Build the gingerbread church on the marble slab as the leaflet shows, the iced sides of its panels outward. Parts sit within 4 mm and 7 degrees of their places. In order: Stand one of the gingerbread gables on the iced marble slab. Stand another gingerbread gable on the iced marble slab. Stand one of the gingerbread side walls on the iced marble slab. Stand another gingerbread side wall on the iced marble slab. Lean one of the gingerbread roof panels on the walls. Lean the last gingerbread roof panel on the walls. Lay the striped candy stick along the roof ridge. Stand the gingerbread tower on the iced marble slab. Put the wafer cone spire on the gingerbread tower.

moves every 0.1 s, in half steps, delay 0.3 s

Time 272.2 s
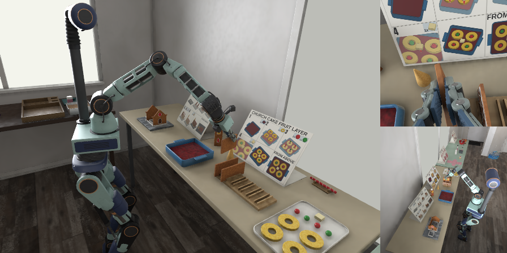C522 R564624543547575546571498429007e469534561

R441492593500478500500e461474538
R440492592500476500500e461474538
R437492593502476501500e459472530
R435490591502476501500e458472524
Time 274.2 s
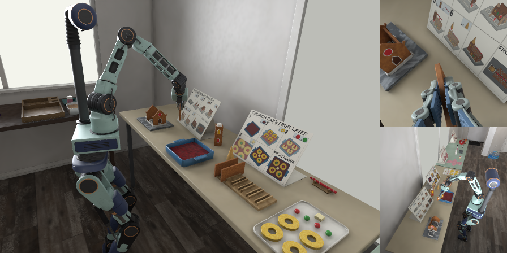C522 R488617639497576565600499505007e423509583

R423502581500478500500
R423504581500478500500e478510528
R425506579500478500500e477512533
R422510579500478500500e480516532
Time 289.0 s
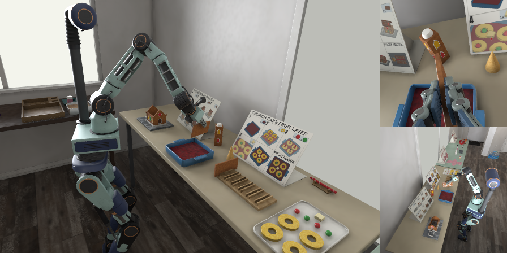C522 R525616566535566566580516442007e448514564

R432494586503472517500
R433496588504472515500
R437498585504474515500
R437502585504476515500
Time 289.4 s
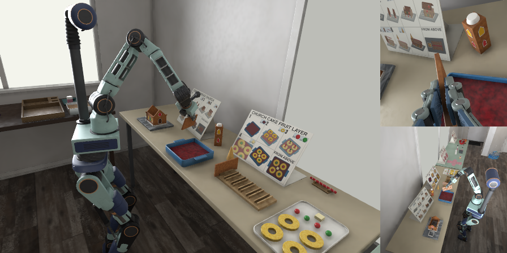C522 R509614585513567573587527459007e441511568

R437506590504474515500e491506530
R438508588504474515500e496512537
R440510588502476514500e499514536
R440510588504476515500
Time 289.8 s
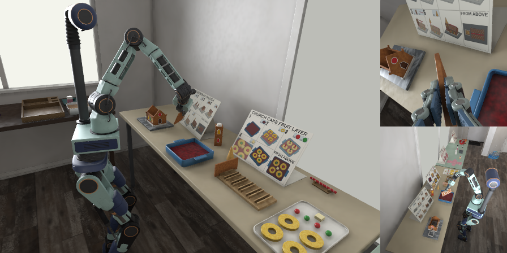C522 R495614604491565575590538477007e438511572

R442512589504476515500
R443516587504476515500
R445516588504474515500
R445516588502476514500e505534548
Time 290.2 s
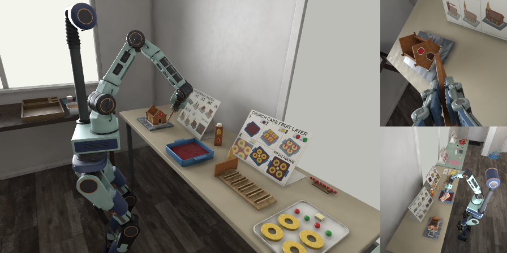C522 R481617623470562573587548495007e438514580

R444516590502476514500e503538551
R444516590505476513500e508540547
R447518590505476513500e511546547
R447520590504476515500e510550549
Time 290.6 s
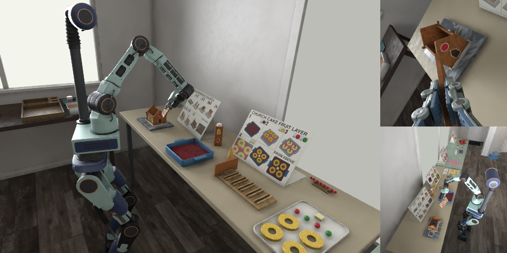C522 R469620643450556566581558512007e439522590

R445520588504478515500e510554549
R447520590502478514500
R448520588504480512500
R449522589503486510500
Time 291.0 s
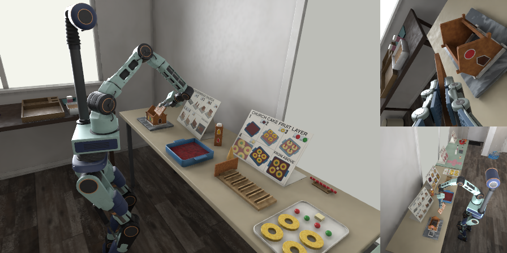C522 R456624662432548556570566528007e442533601

R449524589503490507500
R452526589
R456526584502500501500
R467522567
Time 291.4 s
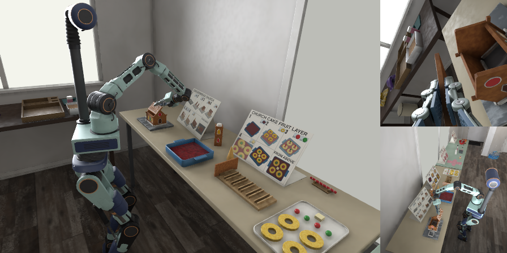C522 R444629682422541546560571538007e442546610

R480520545501502498500
R492510521
R500502507
hold
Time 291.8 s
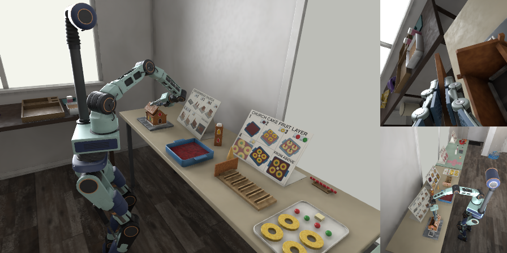C522 R436634696421541546559571539007e440554616

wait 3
R501502498
R504506501
R506510502502500501500
R506510502
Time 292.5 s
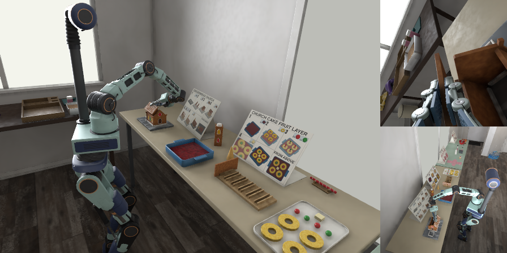C522 R436635697421541547559571539007e440554616

R506510502
R505508503500502500500
R503510502
R504510501
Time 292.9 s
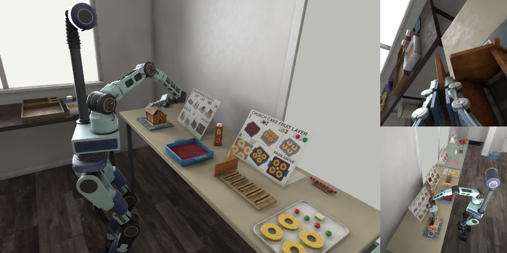C522 R437637698421540547559571539007e441557617

R506510502
R503508502
R502508501
hold
